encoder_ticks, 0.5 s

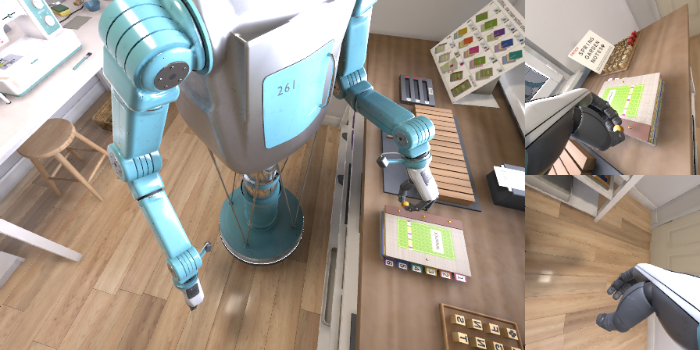R joints -22 18 7 79 2 -48 7, 145 -444 619, -51 -21 -84, 86 -24 -46, 40, tips 15 19 125, 21 74 125, 4 75 126. L joints 5 13 -19 107 1 -68 18, 440 178 828, 0 1 -100, -100 9 0, 10, tips 16 -33 124, 24 -58 125, 6 -59 125. Torso joints 382. Base. Camera 396 -347 1464, -41 37 -84, 67 74 0
1793,2255,2127,2951,2066,1506,2125,40,15,19,125,21,74,125,4,75,126,2104,2195,1836,3269,2065,1272,2250,10,16,-33,124,24,-58,125,6,-59,125,382,0,0,2048

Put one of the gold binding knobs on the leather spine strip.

1792,2255,2127,2951,2067,1506,2125,41,15,19,125,21,74,126,4,75,126,2107,2191,1832,3262,2065,1278,2254,0,15,-39,122,23,-53,123,6,-55,124,381,0,0,2048
